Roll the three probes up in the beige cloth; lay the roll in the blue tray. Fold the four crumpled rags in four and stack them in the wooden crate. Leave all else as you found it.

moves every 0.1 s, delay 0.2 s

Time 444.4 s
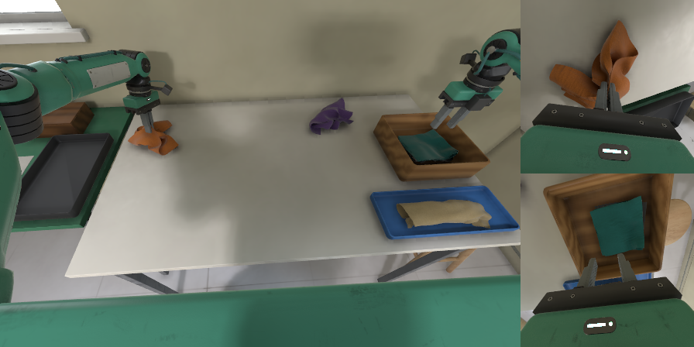C553 R637611374500600500600500504040e652544282 L405636396492595471473470409004e395556323 E497553

hold
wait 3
R487496496500494502500 L503489497502500500500
R475493494501488504500 L507479496504499499500
R469491492502485505500 L508474496505498499500e490480493
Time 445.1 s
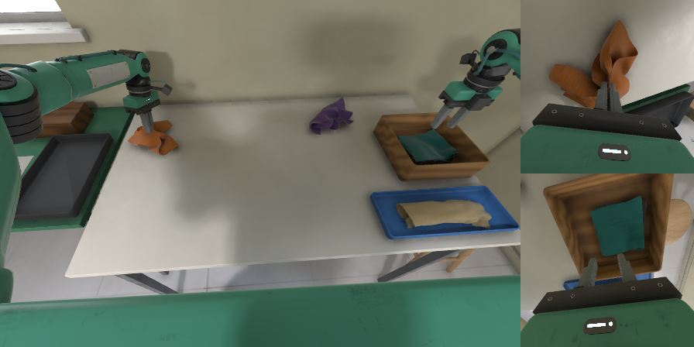C553 R635610374498600500600502507040e652544282 L405635396491596472472471408003e394554322 E497553

R469490492502485505500 L507475496505498499500e492481494
R470491493501485505500 L508474496504498499500e493482493
R470492493501485506500 L509473495504498498500e492483493
R469491493501485506500 L511471493504497498500
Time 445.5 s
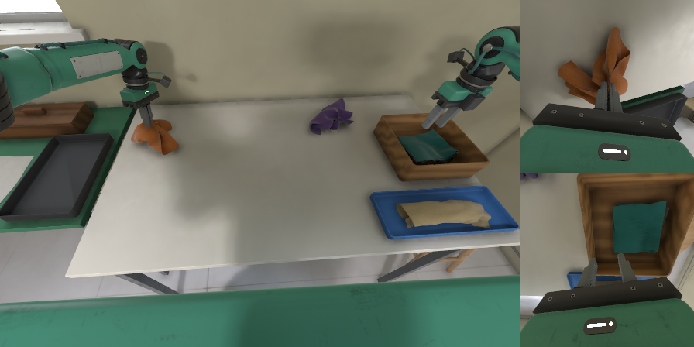C553 R624608372492600502596507526040e653545281 L408626395493597478474477406003e389545319 E497553

R470491492501486505500 L512468491505496499500
R471492492501486505500 L514467490505496499500
R471494493501486506500 L514467489504496499500
R472496495503487506500 L514466489504496499500e495481491
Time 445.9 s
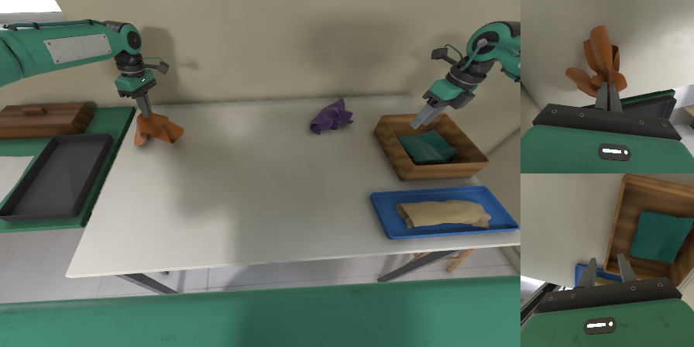C553 R610604369483599500586514549040e652545281 L414612392496599486479485403003e384537314 E497553

R474498496504489506500 L514466489504496499500e496480490
R475499496505491506500 L515466488504497499500e496481490
R476499496505491506503 L515466488504497498500e497483491
R475500496505490506500 L514466489504496498500e497484491
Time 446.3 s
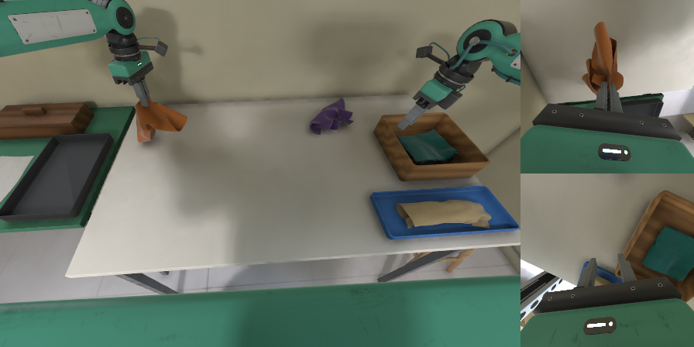C553 R600603367476597501576518562040e652545282 L420599388497600491484490402003e381528308 E497553

R475500496505491507500 L514467489504496499500e498485491
R475500496505491507500 L515468489504496499500e500485493
R476500496505491506500 L517471489504496499500e501486493
R476500497505490506500 L520474488503497499500e504487496
